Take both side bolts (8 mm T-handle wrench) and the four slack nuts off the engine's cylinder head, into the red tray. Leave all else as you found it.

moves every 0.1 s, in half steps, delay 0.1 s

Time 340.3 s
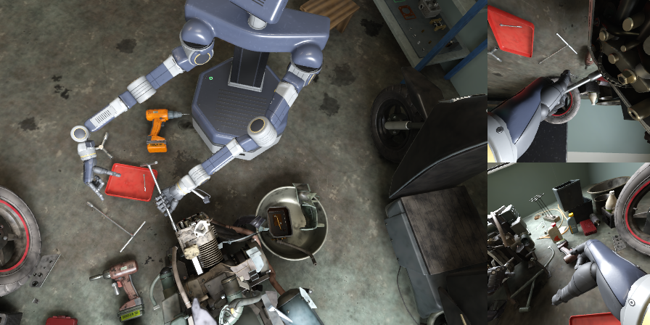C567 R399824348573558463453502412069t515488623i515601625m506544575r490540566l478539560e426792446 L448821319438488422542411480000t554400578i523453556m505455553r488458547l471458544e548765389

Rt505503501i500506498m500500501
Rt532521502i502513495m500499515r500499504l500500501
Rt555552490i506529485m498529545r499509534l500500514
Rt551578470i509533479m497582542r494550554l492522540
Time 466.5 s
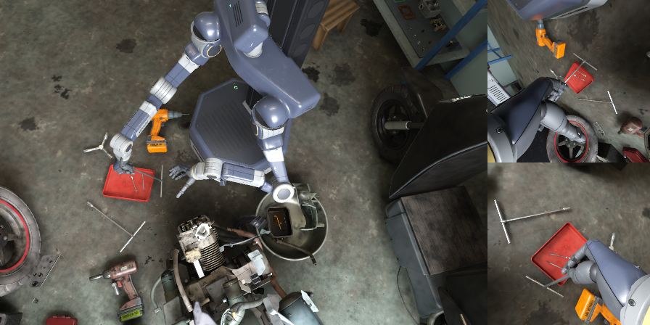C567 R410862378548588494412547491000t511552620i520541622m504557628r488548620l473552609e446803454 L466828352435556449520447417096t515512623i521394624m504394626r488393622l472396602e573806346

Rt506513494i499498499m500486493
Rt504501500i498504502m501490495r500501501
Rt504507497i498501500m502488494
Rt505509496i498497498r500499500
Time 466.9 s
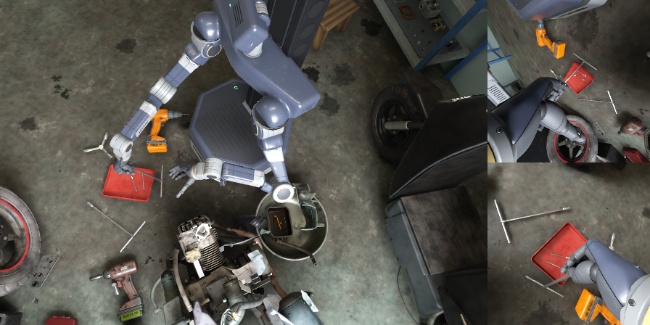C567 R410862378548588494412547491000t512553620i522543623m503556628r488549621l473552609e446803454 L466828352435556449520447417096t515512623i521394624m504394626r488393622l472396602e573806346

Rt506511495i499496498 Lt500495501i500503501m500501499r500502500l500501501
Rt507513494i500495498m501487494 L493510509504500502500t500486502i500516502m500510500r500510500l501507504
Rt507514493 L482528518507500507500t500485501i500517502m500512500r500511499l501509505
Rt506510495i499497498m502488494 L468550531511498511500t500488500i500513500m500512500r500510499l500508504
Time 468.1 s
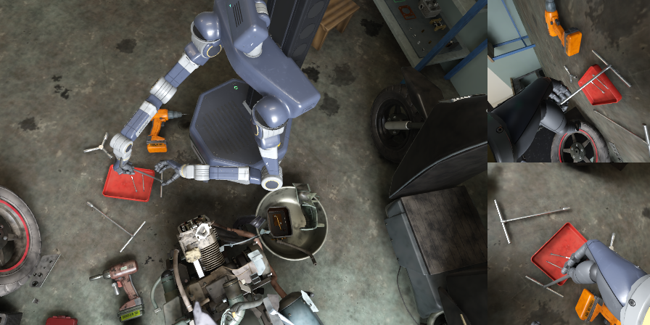C567 R410862378548588494412547491000t511552620i520542622m503557628r488549620l473552609e446803454 L443862373422548460532476408057t515488625i521416626m504415625r488414621l472413609e566818362

Rt506513494 L466558534509498511500
L473550527507500507500
Rt506514493i499496498 L473550527506500505500
Rt506513494 L473550527
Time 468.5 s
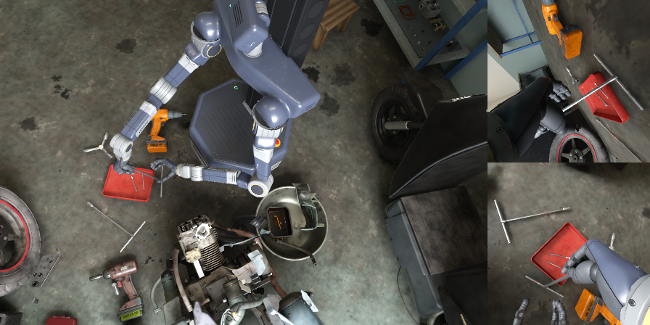C567 R410862378548588494412547491000t511552620i520542622m502556628r488549620l473552609e446803454 L436876381419545462535484407060t515491625i521416626m504415625r488415622l472413609e554816354

Ri500496498m502487494 L477542528502500504500e423484488
L484530520e444490498
L493516511e470496503
Rt506511495i499497499 Le490498501
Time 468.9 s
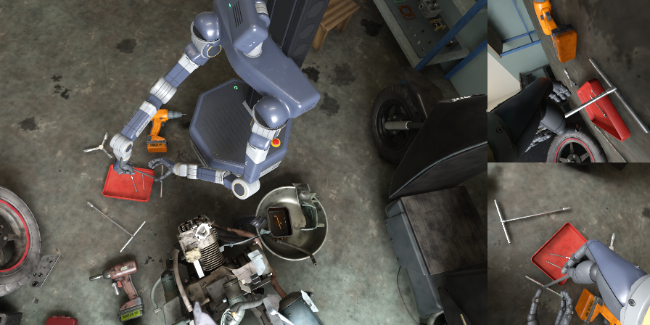C567 R410862378548588494412547491000t511553620i520542622m503556628r488549620l473552609e446803454 L431884386418544462535486407060t515491625i521416626m504415625r488415622l472413609e538812350

Ri499497499m502488494r500501501 L500498502
Rt506510495
Rt506509496i500497498 Lt500499500i500502500m500503500r500503500l500503500
Rt507511495i500496498r500499500 L498500498t500490500i500510500m500511500r500511500l500511500
Rt507514493i500495497m501487493 L494504495500500498500t500489500i500511500m500512500r500512500l500512500
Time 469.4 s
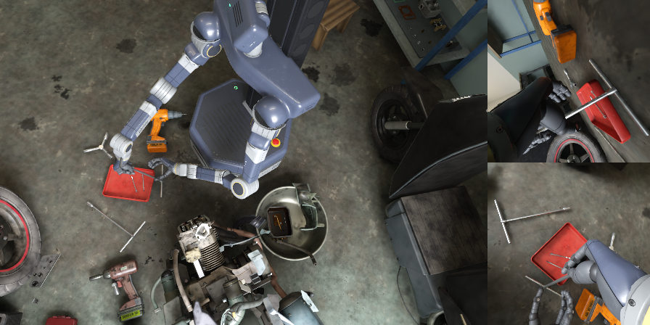C567 R410862378548588494412547491000t510552620i520542622m504557628r488550621l473552609e446803454 L431884386418544462535486407057t515490625i521418626m504417625r488417622l472416609e537812350

Rt507516492i500494497m501486493r500498499 L491508493498500496500t500490500i500507500m500507500r500507500l500509500
Rt506513494i499496498m501487494 L485510492498502496500t500496500i500505500m500505500r500505500
Rt506514493 L483512490500502496500t500496500
Rt506516491i498496498m502486493 L483512490t500494498i500506499m500503499
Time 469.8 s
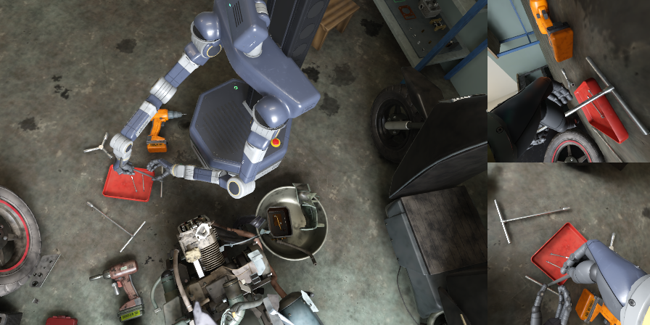C567 R410862378548588494412547491000t512553620i521542622m503556628r488548620l473552609e446803454 L429887384419546463534485407036t515479625i521428626m504428625r488428622l472427609e532810349

Rt507516491i499494497 L487508493500500498500t500498500i500501500m500501500
Rt506510495i499497499m502488494r500501500 L490504495
L494502497
Ri500497498 Lt500501500
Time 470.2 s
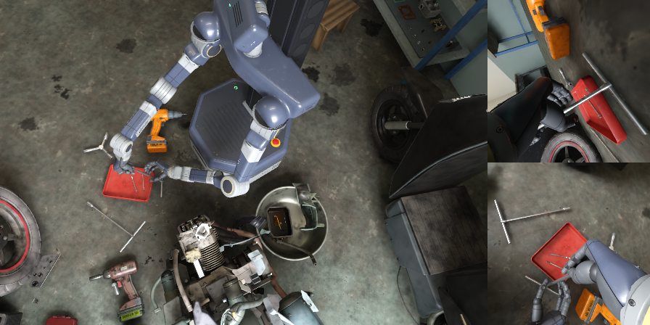C567 R410862378548588494412547491000t510552620i520542622m503557628r488548620l473552609e446803454 L426889383420547463534485407031t515476625i521430626m504430625r488429622l472427609e526808349

hold
Rt507513494i500496498m501487494 Lt500496500i500504500m500503500r500502500l500502500
Rt507515492i500495497m501486493r500499500 Lt500494500i500506500m500505500r500505500l500505500
Rt507516491i500494497 Lt500494500i500507500m500505500l500505500
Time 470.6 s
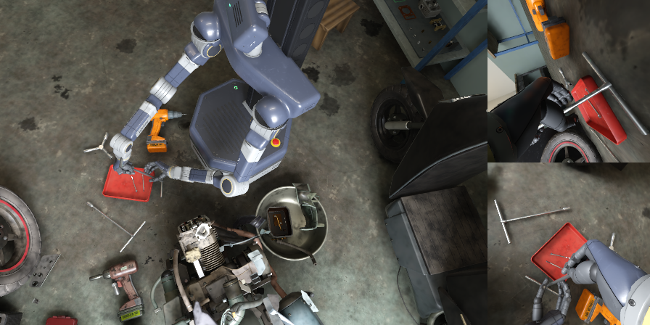C567 R410862378548588494412547491000t511552620i520542622m503557628r488549620l473552609e446803454 L426889383420547463534485407028t515475625i521432626m504432625r488430622l472428609e526807349

Rt507515493i499496498 Lt500495500i500507500m500505500r500505500l500505500
Rt506515492 Lt500495500i500507500m500505500r500505500l500506500
Rt507519489i498493496m502485492r500499500 Lt500495500i500507500m500505500r500505500l500506500
Rt507514493i500495498m502486493 Lt500495500i500507500m500505500r500505500l501506500
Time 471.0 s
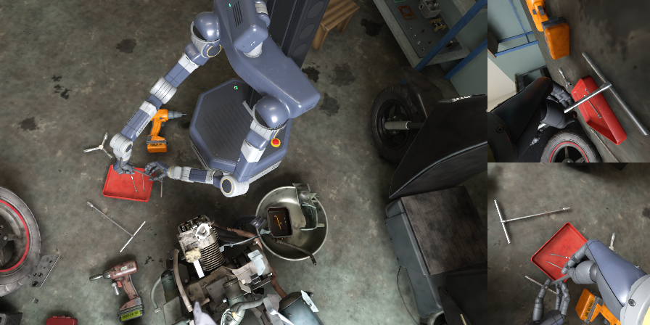C567 R410862378548588494412547491000t510553620i520542622m503557628r488548620l473552609e446803454 L426889383420547463534485407013t515468625i521441626m504438626r488437622l472436609e526808349

Rt507513493i500496498m501487493 Lt500495500i500507500m500505500r500505500l501506500
Rt506514493m501486493 Lt500495500i500506499m500505500r500505500l500506500
Rt506518490i498494496m501485492 Lt500499500i500503499m500506500r500505500l500506500
Rt507524485i498491495m502483492r501499499 Lm500506500r500505500l500505500
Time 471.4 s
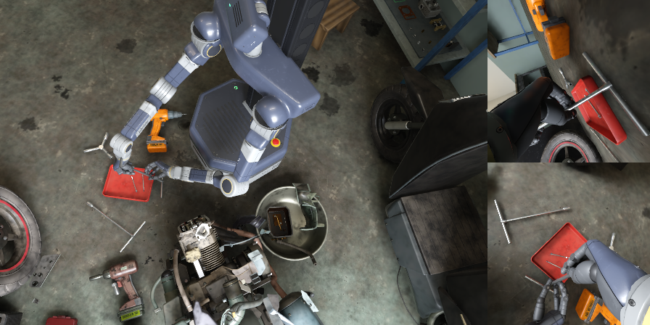C567 R410862378548588494412547491000t512553620i521541622m504556628r488547620l473552609e446803454 L426889383420547463534485407004t515465625i522446627m504444626r488443622l472443610e526808349

Rt508526484i498490495m501483491 Lt501481494i499511496m500503498r500502499l500507500
Rt506519489i499494497m500484492 Lt504462482i498521491m500507495r500505498
Rt506510495i500498499m501487493r500501501 Lt507450467i497528485m501511492r501507497
Rt508516491i499490495m505485493r500501500l500496500 Lt508452467i497529484m501512493r501508496
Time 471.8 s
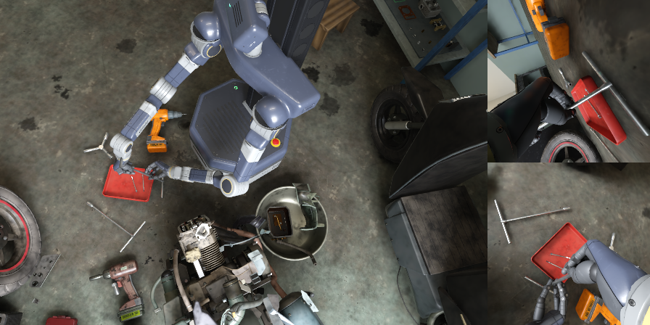C567 R410862378548588493412547491000t510554620i519542622m500556628r489547620l473552609e446803454 L426889383420547463533484407000t515462625i521448626m504447625r487444622l472450610e526808349

Rt508522487i499487493m503482491r500499500 Lt507454469i497531483m501512493r501509496l501502499
Rt508526483i498484491m502480490r500498499 L499498494502498498500t506458472m500509495l503505497
Rt509529479i497483490m504479489
Rt511530476i497481487m506479488r500498499
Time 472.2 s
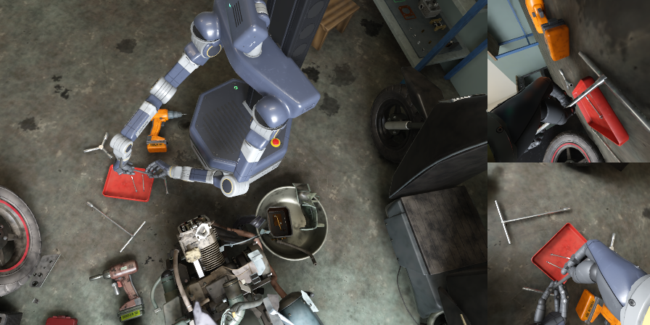C567 R410862377548588493412547490000t511557618i520541622m500556628r489545619l472549609e446803454 L426888384419546464532484407000t516458623i521449626m506450623r487446622l471449610e526808349

Rt511530475i497479486
Rt510529477 Lt506457471m499507496r502508496
Rm504479488
Rr500499500
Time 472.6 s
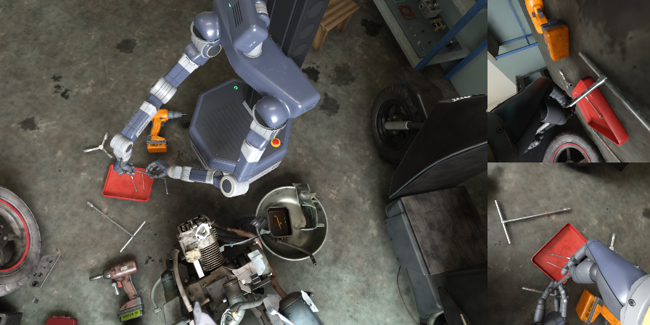C567 R410863377547588493412547490000t512560616i520540621m501555628r488544619l472549609e446803454 L426889384419546464532483407000t516458623i521449626m505451623r488446621l471449609e526808349

Rt510529475i497479486m504478487
R498496500t511531473i497478485r500498500 Lm500506497r500507497l505504498
R496492498
R493484493r501498499
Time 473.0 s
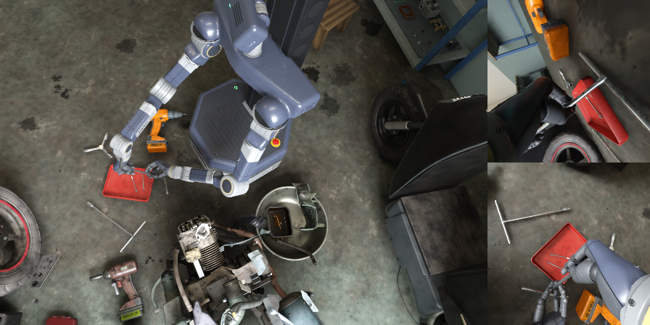C567 R410862377547588494412547490000t512560616i520540622m502555628r488543619l472549609e446803453 L426888383419546464533484407000t516458623i521449626m504451623r487446621l471449609e526808349

R489478489r501498499 Lr502508496
R481470486t510530475
R476458483t510529476i497478485r499500500 L502500500
R468444482t511531473i497477484
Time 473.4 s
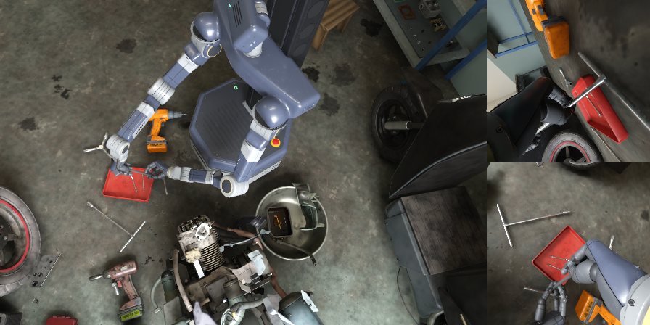C567 R407859375548588494412547491000t512560616i520540622m502554627r489541618l472549609e444800451 L425888382419546463533484407000t515458623i521449626m503451623r488447621l472449609e525807349

R462434484t509527478i497480487m503481490r500499500 Lt506458472i496530483m501504498r500506497l504503498
R457426489t504512492i499491495m502492496r501498499
R450412495498500504500t500499500i500501500m500500499r502498498 Lt507458472m501507495
R458412512497498512500t500498500i500501500m500501499r501500498l500502500 Lt508461474r500501500
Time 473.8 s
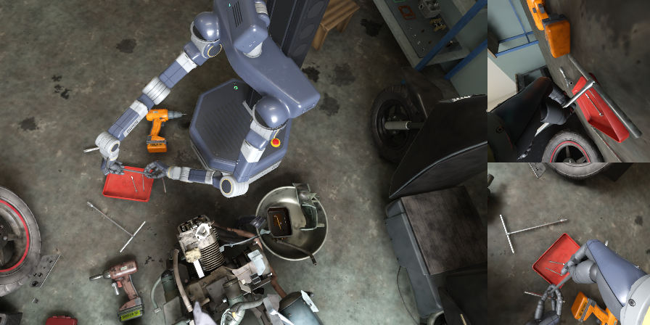C567 R400846372548587494413548491000t512560616i520542622m502556629r488543620l472549609e440793446 L425888382419546463534484407000t513454622i521451625m504451623r488452618l471447609e525807349

R476428534498496520500t500497501i500502500m500501499r500502499l500504500 Lt510462473l501500500
R492448551497494528500t500495501i500503500m500502499r500504500l499505500 Lt510465474i496524485m503510495l498498501
R500452558494492534500t501482505i501517503m500509498r499515502l499514501e502544577 Ll499499501
R499450564494492538500t501468509i503526503m501514497r498529503l500518500 Lr500501500l500501500
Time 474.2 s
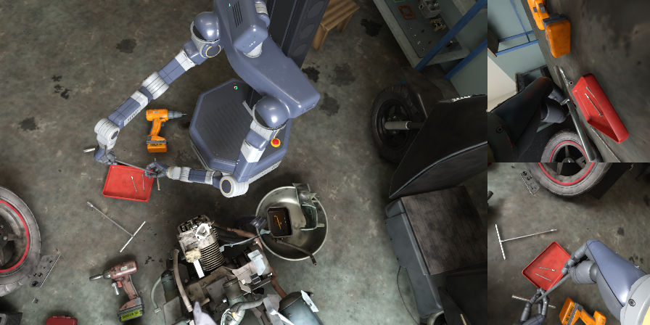C567 R396834380534594493407533487000t511559615i520541621m501562628r488545619l472553609e438795454 L425887382420547463534485407000t512448620i521455624m502450623r488452619l472448609e525807349

R495444566496492540500t501456511i503536504m502519496r500541501l500523500 Li497520487l501502499
R505454567498492536500t501452508i503536505m502523495r502540497l499525500 Li496523486l500503499
R511464566496492534500i500525501m502518498r502522499l500520499 Lr500501500l500502500
R509466565496492534500t501487499i499514500m501508501r500505501l502510498
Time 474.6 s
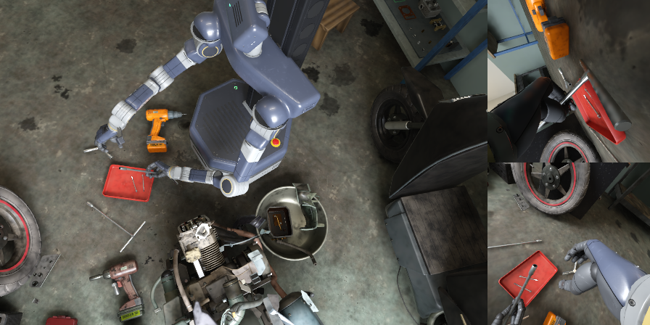C567 R396824394507599490402505481056t513512626i524580625m503587623r488591619l471585610e441804470 L426889383420547463534484407000t513447619i521454624m502450623r488453619l473450608e525807349

R509466563496492534500t501496499m500500502r499496502l502504499 Ll500501500
R509466563496492534500i499502500 Lt509469477i496524486r500501500
R509466565496492534500t501499500e562536557 Lt507475484i497520489m503508496r500500501
R509466565496492534500t501500500i499500501 Lt506481490i497517491m503506497r500499501
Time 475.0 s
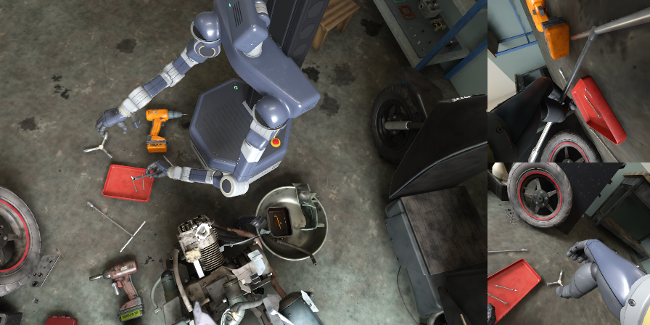C567 R396817408482597487405479475070t514505625i522590625m504590625r488590621l473590609e452813483 L426889383420547463534485407000t513446619i521454624m502450624r488454619l473451609e525807349

R509468563496492534500 Lt505488495i498513494m502504498
R509468563496494534500 Lt504490495i498512494
R507468563496494534500 Lt504488494i498514493m501506497
R506472553497494528500
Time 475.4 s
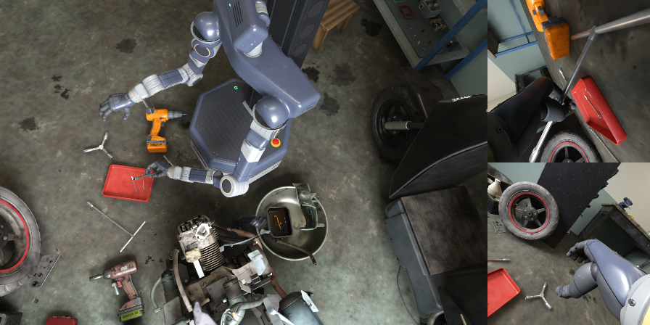C567 R397809422458589482416455471070t514505625i521590626m504590625r488590621l473590609e473821491 L426889383420547463534485407000t513447620i521452625m503449625r488453620l473451609e525807349

R504478539498496522500
R502488522499498512500 Li499513494
hold
R500500502
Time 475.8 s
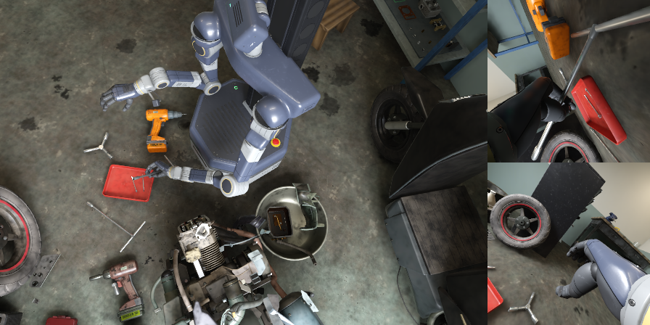C567 R397805429447582479423443470070t514505625i521590626m504590625r488590621l473590609e495825483 L426889383420547463534485407000t513447620i520453625m503448625r488453620l473451609e525807349

R500500500500500500500
hold
hold
L504500498504496498500
L507500495509492495500
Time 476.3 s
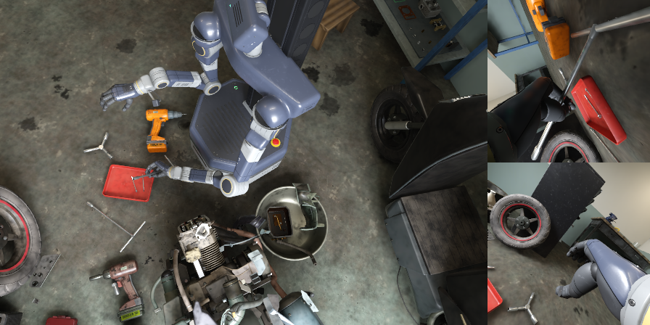C567 R397805429447582479423443470070t514505625i521590626m504590625r488590621l473590609e495825483 L426889383420547463534485407000t512447620i520453625m503448625r488453620l473451609e525807349

L509500491513488491500
L513502487517484490500e517504496
L516504486519480488500
L516506484521480488500t506484492i499516492m502508496
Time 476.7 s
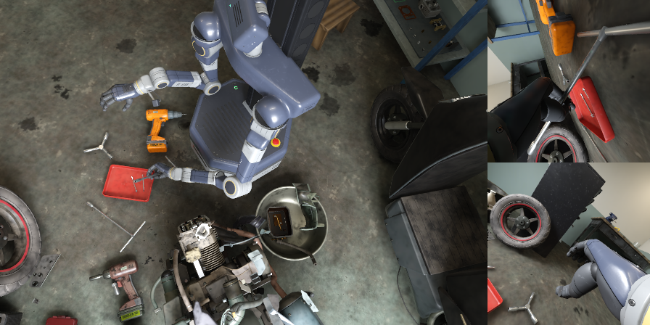C567 R397805429448583479423444470070t514505625i521590626m504590625r488590621l473590609e495825483 L429890380427556461543492410000t512447620i520453625m503448625r488453620l473451609e528808349

L516506484523480488500t506479488i499519490m502509495r500501500
L518506484524478486500t507475484i498521488m502510494
L518506486522478486500t507472481i496523487m502512494r500502499
L514506485521480488500t508468476i496525485m502513493r501503499l500501500e554542556
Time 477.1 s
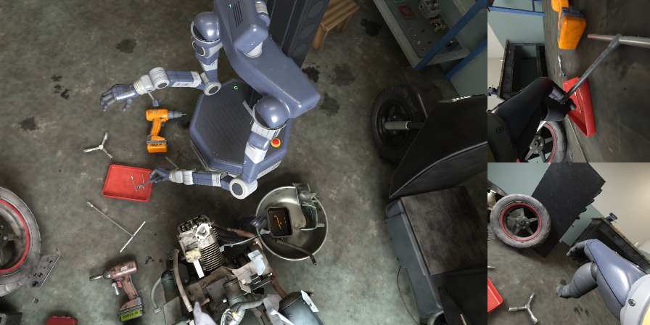C567 R397805429448583479423444470070t514505625i521590626m504590625r488590621l473590609e495825483 L433892377440570461557503418000t513445619i521454624m503449625r488454620l473451609e535811350

L516508484521480488500i496526484e550542572
L518510480521478488500m501514492e539534567
L520510480521478488500l500501500
L520510482522478486500
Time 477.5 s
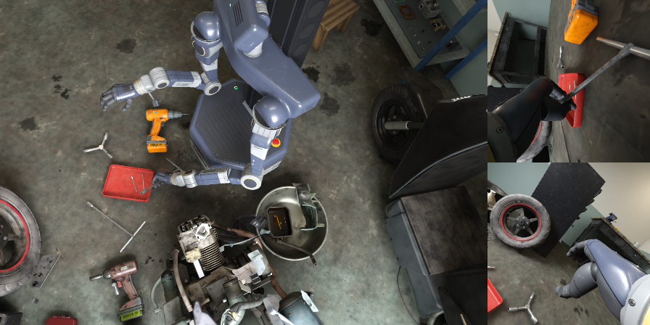C567 R397805429448583479423444470070t514505625i521590626m504590625r488590621l473590609e496825483 L437895373453581465570510429000t514445619i522454624m505449625r489457619l473452609e546820363

L520510484522478486500
L522510486521478488500
L522512486521478488500
L520512486522478486500
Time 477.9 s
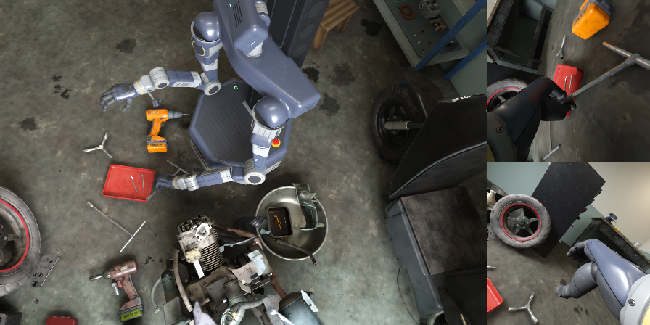C567 R397805429448583479423444470070t514505625i521590626m504590625r488590621l473590609e495825483 L442898370466590473581513443000t514444619i522454624m504449625r489457619l473452609e549822370

L513512487524478486500
L505512490523478488500
L499510490521480488500t508468475
L501512492519480488500
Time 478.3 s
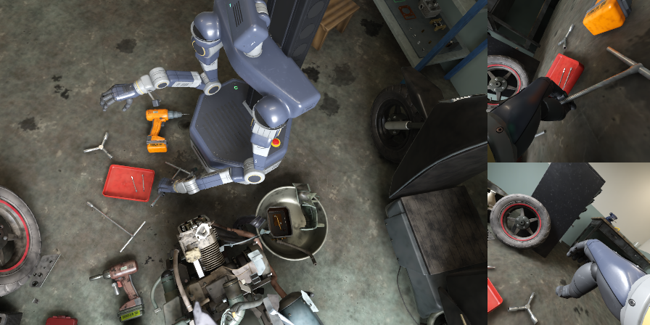C567 R397805429448583479423444470070t514505625i521590626m504590625r488590621l473590609e495825483 L445901368479597485591513460000t514445619i522454624m504449625r489457619l473452609e548822370

L501510494517482490500
L500508496515486492500
L498506496513488493500
L498504498508492497500
